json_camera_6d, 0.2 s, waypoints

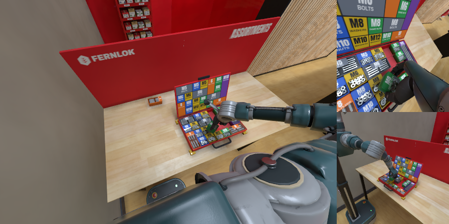R 274 82 680, -18 72 67, 63 -44 64, 48, tips 14 15 124, 24 78 125, 7 78 126, -10 43 56, -22 42 51. Base. Head -20 55. Camera 712, 0 -57 -82
{"arm": {"position": [0.274, 0.082, 0.680], "rotation": [-0.751, -0.543, 0.376, 0.634, -0.437, 0.638], "gripper": 0.048, "thumb": [0.014, 0.015, 0.124], "index": [0.024, 0.078, 0.125], "middle": [0.007, 0.078, 0.126], "ring": [-0.010, 0.043, 0.056], "little": [-0.022, 0.042, 0.051]}, "base": [0.000, 0.000, 0.000], "head": [-0.348, 0.961]}

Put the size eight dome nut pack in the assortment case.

{"arm": {"position": [0.301, 0.070, 0.689], "rotation": [-0.529, -0.697, 0.484, 0.811, -0.248, 0.529], "gripper": 0.034, "thumb": [0.015, 0.034, 0.121], "index": [0.023, 0.068, 0.124], "middle": [0.007, 0.067, 0.123], "ring": [-0.010, 0.043, 0.056], "little": [-0.021, 0.041, 0.052]}, "base": [0.000, 0.000, -0.001], "head": [-0.342, 0.961]}
